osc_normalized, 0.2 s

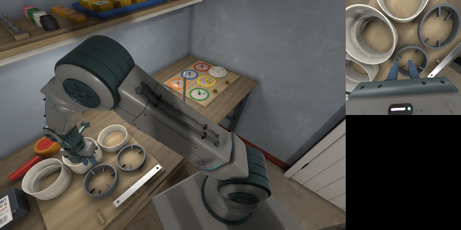R 435 390 128, -1 -1 -100, -51 -86 1, 26. Base. Camera -13 218 736, 62 -31 -73, -47 -88 -3

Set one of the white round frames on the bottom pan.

[0.038, 0.285, 0.023, 0.000, 0.000, 0.000, 0.53, 0.000, 0.000, 0.000]
